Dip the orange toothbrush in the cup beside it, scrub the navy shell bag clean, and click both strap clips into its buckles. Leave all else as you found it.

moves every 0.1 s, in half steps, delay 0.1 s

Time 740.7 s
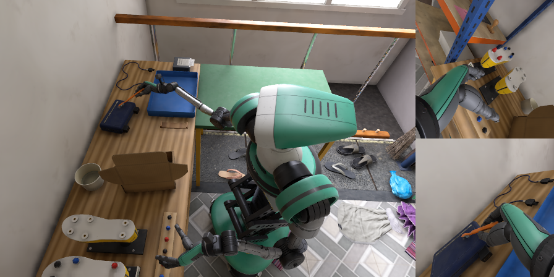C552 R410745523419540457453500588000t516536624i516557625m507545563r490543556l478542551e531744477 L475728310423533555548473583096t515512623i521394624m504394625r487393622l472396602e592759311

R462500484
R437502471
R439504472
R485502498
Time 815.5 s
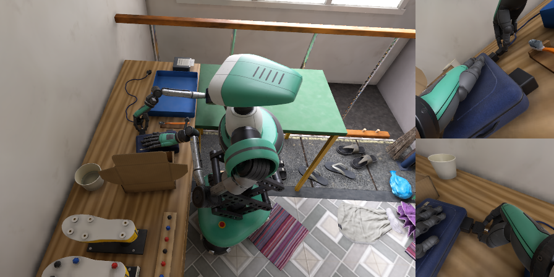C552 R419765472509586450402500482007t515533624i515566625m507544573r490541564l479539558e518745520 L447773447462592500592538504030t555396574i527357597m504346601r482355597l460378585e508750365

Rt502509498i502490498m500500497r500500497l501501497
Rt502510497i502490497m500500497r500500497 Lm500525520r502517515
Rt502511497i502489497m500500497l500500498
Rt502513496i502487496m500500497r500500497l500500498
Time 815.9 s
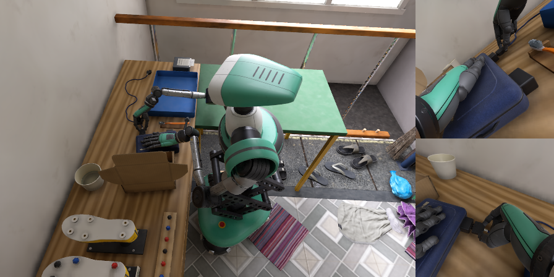C552 R419765472509586450402500482006t515533624i515566625m507544569r490541561l479540555e518745520 L447773447462592500592538503030t555396574i527357597m504346601r482355597l460378585e508750365

Rt502516495i502483495m500500497l500500498 Lm500526520r502518515
R500504492500502500500t503520492i503480493m500500497r500501497l500501498
R503504482500506500500t504523491i504477492m500500497l500501498 Lr502518516
R506504477500506500500t505523491i504477491m500500497 Lm500526521r502517515
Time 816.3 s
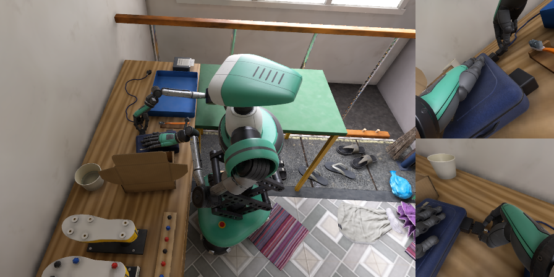C552 R419765472508586450401499483005t513534623i515565625m507544566r490541558l479540553e519746520 L447773447462592500592538503030t555396574i527357597m504347601r482356598l460378585e508750365

R507504475499506498500i504476491m500501498r500501499l500501499
R510504476499504498500l500501499 Li502510510
R510506476498502499500 Lm501526521r503517516
R510506476t507521492r499501499
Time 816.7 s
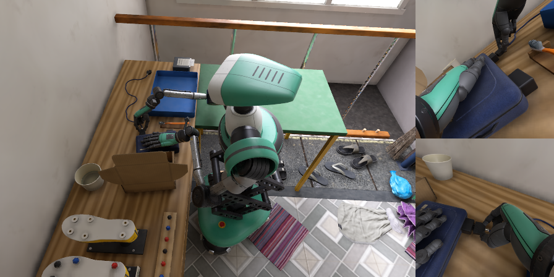C552 R420765471505587450401499489004t511536623i515567625m507545563r490542557l478541551e520746519 L447773447462592499592538504030t555396574i526357597m503346601r481356597l460378585e508750365

R509506481 Lr504517516
R510506478 Lm501526522r504517515
R512506478 Lm502526522r504516515
R511506476
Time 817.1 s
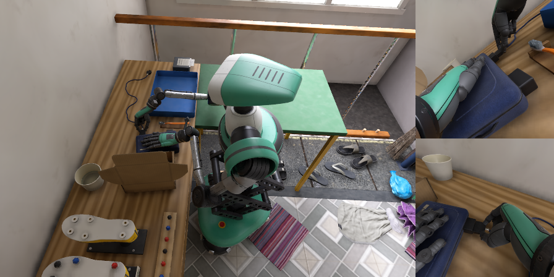C552 R421765470504587450401498490004t511538623i514568625m507545563r490543556l478542551e521747519 L447773447462592499592538504030t555396574i526357597m504346601r482355598l460378585e508750365

R511506476
Li503510510m502526521r504517515
hold
hold
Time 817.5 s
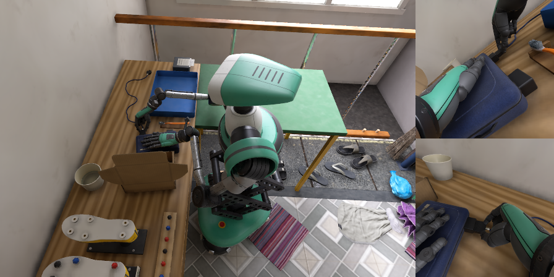C552 R421765470503587450400498490003t511539622i514570625m507545563r490543556l478542551e522747519 L447773447461592499592539505030t555396574i526357597m504346602r482355598l460378585e508750365

R497506482494488495500t504510496i503483496 Lr503516514
R488506489492480494500t500501500i500498500 Lm501526521
R488506493493480496500t500500499i500502500 Lr503516514
R490504495495486497500t500501499i500503500 L506538498
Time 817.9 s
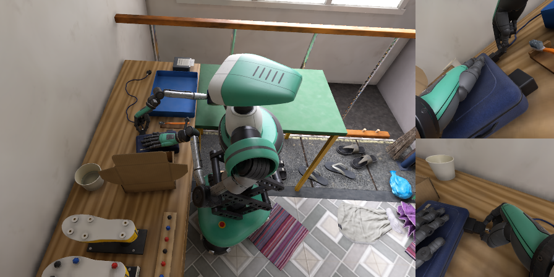C552 R420765470509585448402500483007t510535623i514569625m507545563r490543556l478542551e518746519 L447773447462592499592538504030t555396574i527357597m505346602r483355598l460378585e508750365

Rt501502499i500503500 L504508499500502479500
Rt502502500i500503500 L504474501499500484500i501509509m500526520
R496504499t504491501i500507500m500499504r500498502l500499501 L515452500499500482500i500508507m499524518
R499502496t506483501i501509500m500499507r501497504l500499503 L526438496501502481500i499500500m499518512r501509506e485490513
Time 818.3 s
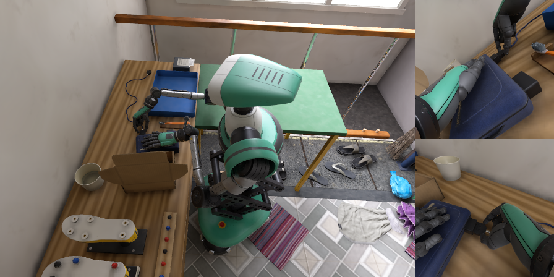C552 R419765469512584447402501478013t509531623i514574625m507545563r490543556l478542551e517746519 L447768447465593499593535504020t555396574i529365606m505358613r485367608l460378585e507749366

R502500480t507481500i501506500m499499507r500498506l501497504 L525426480501500489500i498494494m499507505r498492493e484488501
R507500467t503488500i500501500m499500506l501499505 L516416464500498500500i498492492m500488491r497486488e484486488
R507500462t500497500i500498500m500500504 L507414448500496508500i499493493m500478483e484484476
R506502465t499502500m500500503r500500502l500500503 L500414439500494513500t500499500m500480483r499493493
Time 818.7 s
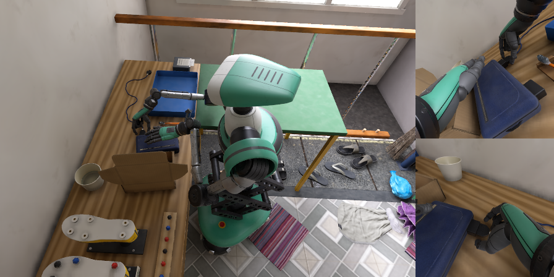C552 R420765465512584447402500478034t516513624i515580625m506543572r490540562l478539556e517747517 L452752441468595499595532504020t555397574i527360600m505363617r483360602l460378585e503747363

R502502480r500500502l501499502 L496418437498494513500i500498498
Rl500500502 L495424443498496513500m500496495r500498498
R500500500r500500502 L497440455497496511500
Rt500502501i500497500r500500502l500500501 L499460469498498507500t501500500
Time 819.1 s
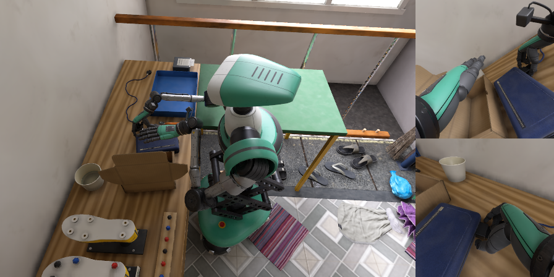C552 R420765461512584447402500478031t515515624i515579625m506543574r490540564l478539559e516747517 L451734429458591497591542507029t556396574i527357597m505347602r482355598l460378585e500743357

Rt500505501i500495500 L500480485499498504500
Rt500505500i500495500 L498494494
Rt500505500i500495500 L500502500500500500500
Rt500505500i500495500 L500502500t498500500
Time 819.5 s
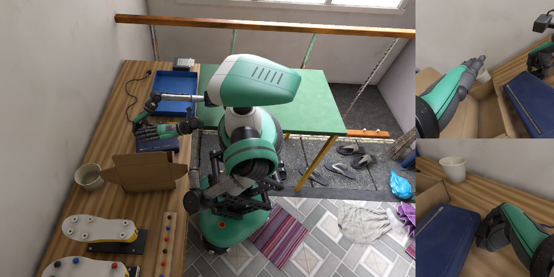C552 R420765461512584447402500478023t515520624i515574625m506543574r490540566l478539560e516747517 L451731426456590497589544508030t557396574i527357597m505347602r482355597l460378585e500743356

Ri500495500
Rt500499500i500495500 Lt499500500
Ri500494500
Rt500507499i500494499
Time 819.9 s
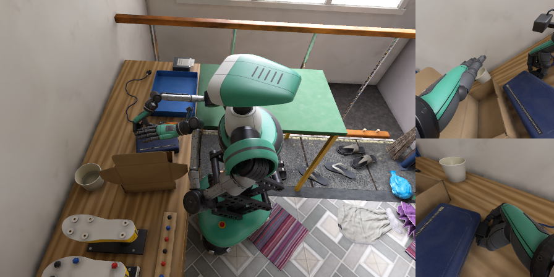C552 R420765461512584447402500479021t515521625i515570626m506543574r490540566l478539560e516747517 L451731426456590497590544508030t557397574i527357597m505347602r482355597l460378585e500743356

Rt501518496i502486496m500500498r500501498l501501498 Lt498499500
Rt502526493i504477492m500500497r500500497 Lt499500500
Rt502527492i504475491m500500497l501500497 Lt501500500
Rt502527492m500500497r500500497l501500498
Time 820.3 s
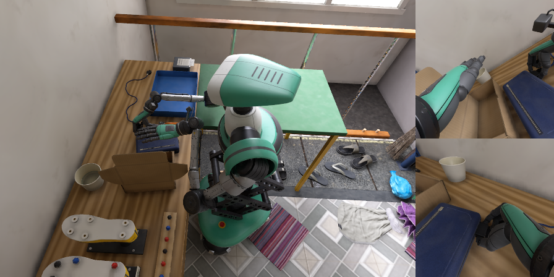C552 R420765461512584447402500479018t515523624i516568625m506543572r490540564l479540558e517747517 L451731426456590497590544508029t555396574i527357597m505347602r482355597l460378585e500743356

Ri503475491m500500497r500500497l500500498 Lt501500500
Rm500500497l500500498 Lt499500500
Rm500500497r500500497l500500498
hold
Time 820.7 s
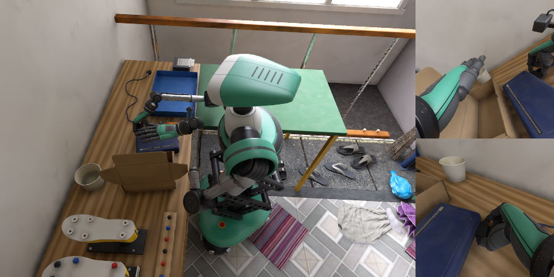C552 R420765461512584447402500479017t515523624i515568625m506543568r490540561l479540555e517747517 L451731426456590497590544508029t556396574i527357597m505347602r482355597l460378585e500743356

Rm500500497r500501497l500501498
hold
R502500499
R504498499m500501498r500501498l500501498
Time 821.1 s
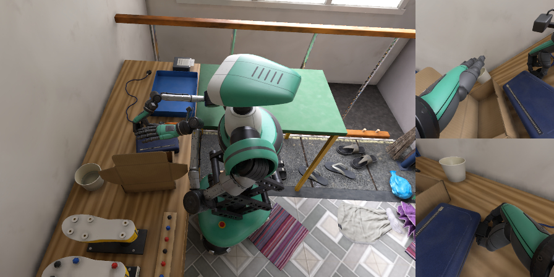C552 R420765461512584447402500478017t515523624i515568625m506543565r490541558l478541553e517747517 L451731426456590497590544508030t556396574i527357597m505347602r482355597l460378585e500743356

hold
hold
R478498496m500501499r500502499
R454498493
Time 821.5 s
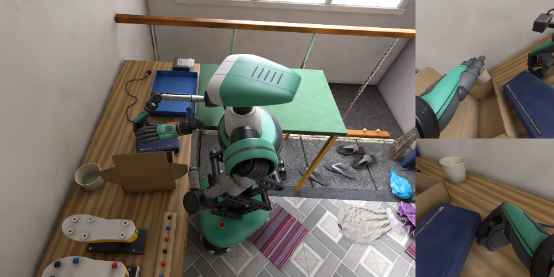C552 R420765461512584447402501478018t515523624i515568625m506544563r490542556l478541551e515747516 L451731426456590497590544508030t556396574i527357597m505347602r482355597l460378585e500743356

R433498493
R426500491
R424500491
R424500490
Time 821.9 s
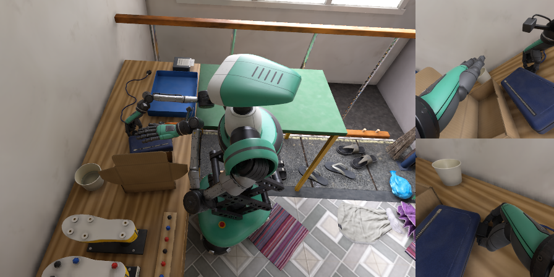C552 R405765459513584447403501478018t513523624i515568625m506545562r490543556l478541551e502744510 L451731426456590497590544508030t556396574i527357597m505347602r482355597l460378585e500743356

R424500490t505527492
R426500491
R438500494
R455500495
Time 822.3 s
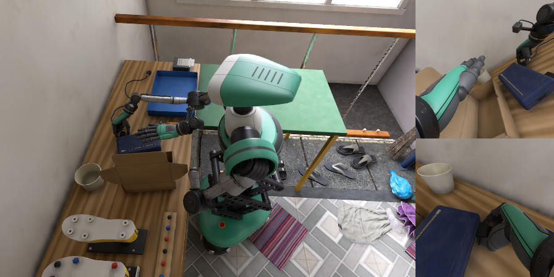C552 R391765457513584447403501478018t513523624i515568625m506545562r490543556l478541551e489738502 L451731426456590497590544508030t556396574i527357597m505347602r482355597l460378585e500743356

R476500497
Rt504521495i502481494
Rt502507499i501493499
R500500500t500499500i500501500
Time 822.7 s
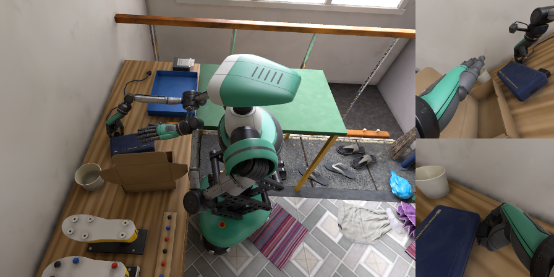C552 R386765457513584447402501478018t513523624i515568625m506545562r490543556l478541551e486737500 L451731426456590497590544508030t556396574i527357597m505347602r482355597l460378585e500743356

Rt500499500
Rt500498500i500502500
Rt500498500i500502500
Rt500495500i500506500m500499502r500499501l500499501
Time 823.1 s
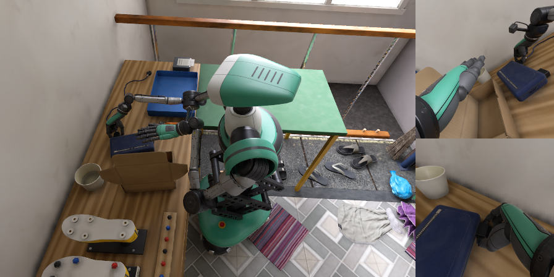C552 R386765457512584447402500479022t513520624i515570626m506545562r490543556l478541551e487737500 L451731426456590497590544508030t556396574i527357597m505347602r482355597l460378585e500743356

Rt501495500i500506500m500499506r500499502l501498503
Ri500505500r500498506l501498505
Rt502499500m500500506r500499504
Rm500500506r500497504
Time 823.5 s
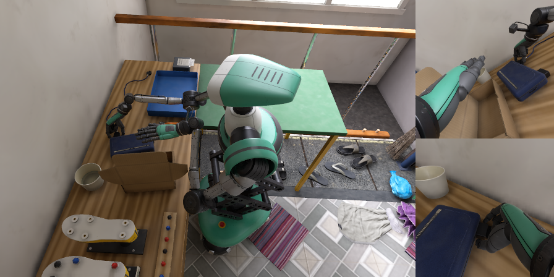C552 R386765457512584447402500479030t514516624i515577626m506544568r490541560l479539555e487737500 L451731426456590497590544508030t556396574i527357597m505347602r482355597l460378585e500743356

Rr500499505l500500502
Rm500500503
Rl500500502
Rl500500502
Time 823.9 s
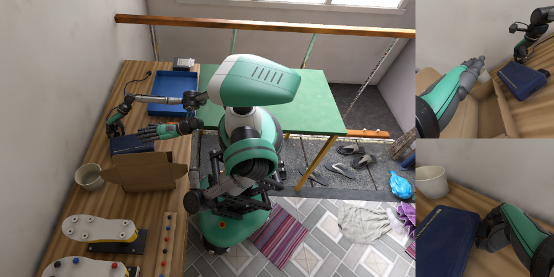C552 R386765457512584447402500479030t515516624i515577626m506544573r490540565l478539557e487737500 L451731426456590497590544508030t556396574i527357597m505347602r482355597l460378585e500743356

R500496500
R498478507m500500501
R497458518
R498444540
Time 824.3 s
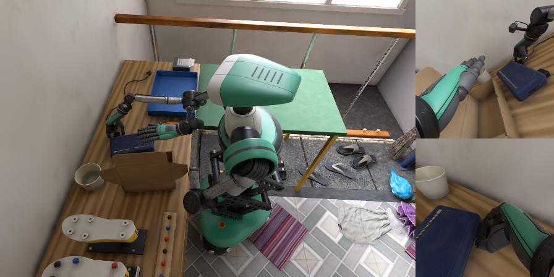C552 R386762458512584447402500479030t515516624i515577626m506544574r490540566l478539559e486736502 L451731426456590497590544508030t556396574i527357597m505347602r482355597l460378585e500743356

R500438561502500499500t500502500i500498500
R503446580508502500500t500506499i500494499m500500499
R508458589515504502500t500502500i500498500m500499500
R513474598523506501500
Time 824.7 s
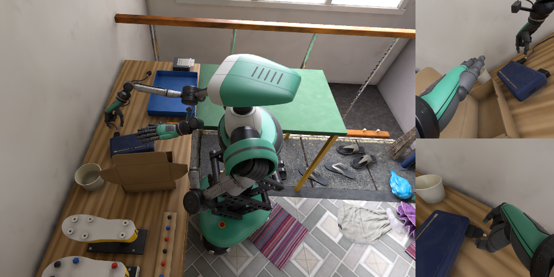C552 R386751472511586450402501480024t515519624i515574625m506544574r490540566l478539559e486731509 L451731426456590497590544508030t556396574i527357597m505347602r482355597l460378585e500743356

R516484602527506500500
R517490604529508500500
R518490601529508500500
R518490601529508500500m500501500
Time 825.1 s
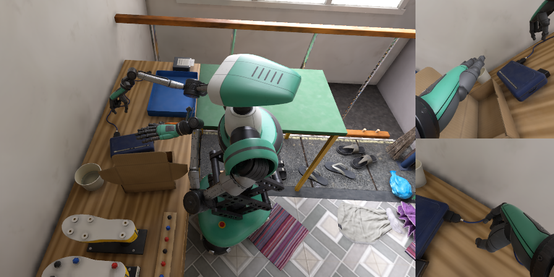C552 R389748494508594468401504486026t515518624i515575626m506543574r490540566l478539559e490727519 L451731426456590497590544508030t556396574i527357597m505347602r482355597l460378585e500743356

R518490601530506501500
R518492601530506501500
R518494601530508501500
R518494601529508500500
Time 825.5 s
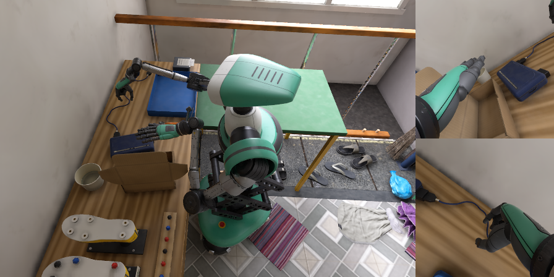C552 R393746517506599488400505492026t515518624i515575626m506544574r490540566l478539559e495723527 L451731426456590497590544508030t556396574i527357597m505347602r482355598l460378585e500743356

R518496601529508500500
R520502601530508501500
R522504600530508501500
R522506602530508501500
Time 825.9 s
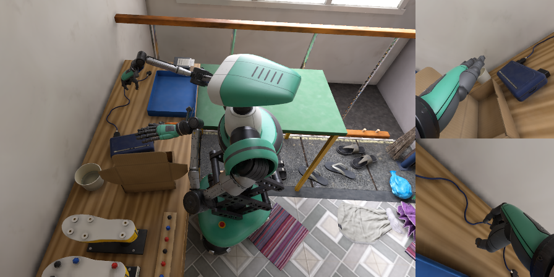C552 R398746542505599512400505501026t515518624i515575626m506544574r490540566l478539559e500719533 L451731426456590497590544508030t556396574i527357597m505347602r482355597l460378585e500743356

R522508602527508500500
R524512599527506500500
R524512599530506501500
R524514599530508501500
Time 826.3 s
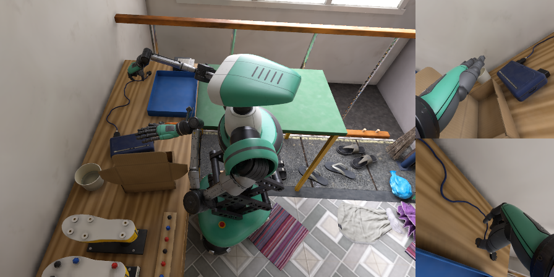C552 R402748562506595529400505506026t515518624i515575626m506544574r490540566l478539559e506716538 L451731426456590497590544508030t556396574i527357597m505347602r482355597l460378585e500743356

R524516599528508502500
R523518596525506501500
R519522590525506501500
R514530579521506500500
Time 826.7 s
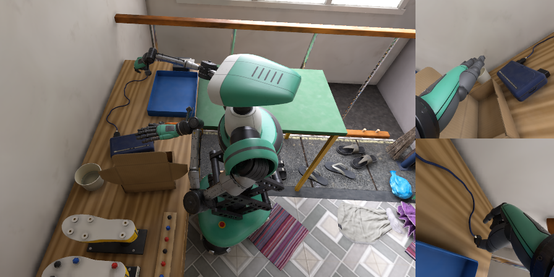C552 R407752584507588547401502512026t515518624i515575626m506544574r490540566l478539559e509715540 L451731426456590497590544508030t556396574i527357597m505347602r482355597l460378585e500743356

R509536566515504502500
R504532549511502501500
R502526533508502500500
R499514517
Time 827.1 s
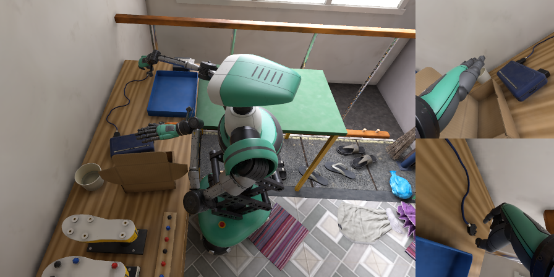C552 R408759598509582556401500515026t515518624i515575626m506544574r490540566l478539559e507716538 L451731426456590497590544508030t556396574i527357597m505347602r482355597l460378585e500743356

R500504506
hold
hold
R497512505496504501500
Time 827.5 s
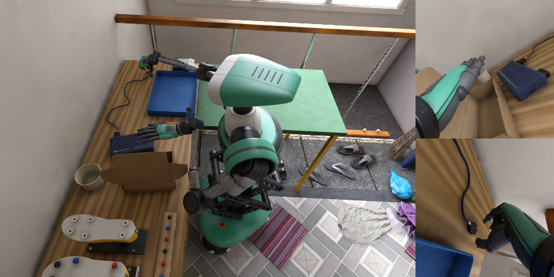C552 R408760599509582556401500516026t515518624i515575626m506544574r490540566l478539559e506717538 L451731426456590497590544508030t556396574i527357597m505347602r482355597l460378585e500743356

R495526512492506502500
R495534512490506503500
R497532509492506502500
R499524504
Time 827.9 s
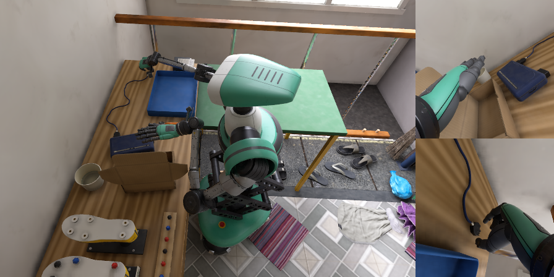C552 R408765601510585551402500519026t515518624i515575626m506544574r490540566l478539559e501717534 L451731426456590497590544508030t556396574i527357597m505347602r482355597l460378585e500743356

R498516501
R500508500
Ri500501500
hold
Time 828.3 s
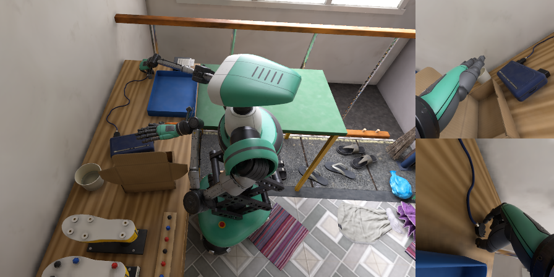C552 R407768601510586551402499520026t515518624i515574626m506544574r490540566l478539559e500718534 L451731426456590497590544508030t556396574i527357597m505347602r482355597l460378585e500743356

Ri500501500
hold
hold
Rt500505500i500495500
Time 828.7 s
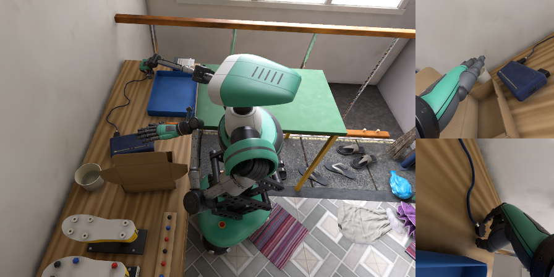C552 R407768601510585551402499520026t515518624i515575625m506544574r490540566l478539559e500718534 L451731426456590497590544508030t556396574i527357597m505347602r482355597l460378585e500743356

hold
Rt500505500
Rt501505500i501494500
Rt501505500i501494500
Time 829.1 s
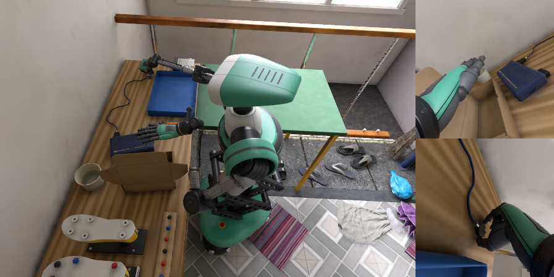C552 R407768601510585551402499520020t514522624i515572626m506544574r490540566l478539559e500718534 L451731426456590497590544508030t556396574i527357597m505347602r482355597l460378585e500743356

Rt501505500i501493500
Rt500502500i500493500
Rt501506499i501491498m500500499
Rt501514496i502484495m500500497r500500497l501500498
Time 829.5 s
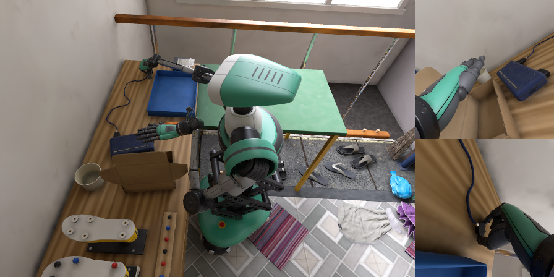C552 R407768601510585551402499520016t515525625i514569626m506544574r490540566l478539559e500718534 L451731426456590497590544508030t556396574i527357597m505347602r482355597l460378585e500743356

R502504501t502521494i503479493
R501494498m500500497r500500497l501501497
R500476494498504501500t502522494i503480494m500500497r500500497
R498468486497512503500t502519495i503483495m500500497l500500498
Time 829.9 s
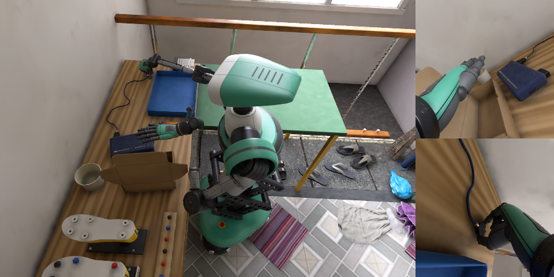C552 R407767601510586551402500521015t515526624i515567625m507544571r490540562l479540556e501718534 L451731426456590497590544508030t556396574i527357597m505347602r482355597l460378585e500743356

R497478478493524506500t502513497i502489497m500500497r500500497l500500498
R495490470490534509500t501510498i501491498m500500497r500500497l500500498
R493494469486540510500i501490498m500500497l500501498
R492494467486542510500m500500497r499501498l500501498
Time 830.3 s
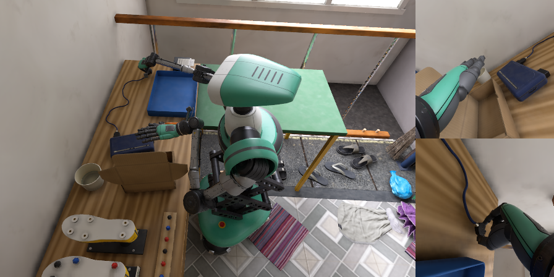C552 R406763595515590541410496543015t515526625i515568626m507544567r491540559l479540553e499719533 L451731426456590497590544508030t556396574i527357597m505347602r482355597l460378585e500743356

R494496466486542510500m500500497l500501498
R494494466488542510500
R494494466488544510500m500501498r500501499l500501499
R494496466488542510500
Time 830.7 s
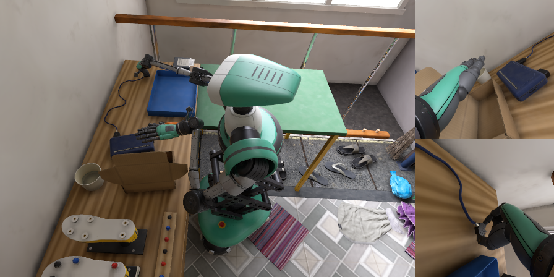C552 R405763587519595526428495569015t515525625i515568626m507544564r490541557l478541552e494719528 L451731426456590497590544508030t556396574i527357597m505347602r482355597l460378585e500743356

R496496466489542512500
R497496463488542514500r500501499
R496496459489542514500
R496496457490542516500r500501499e487502485
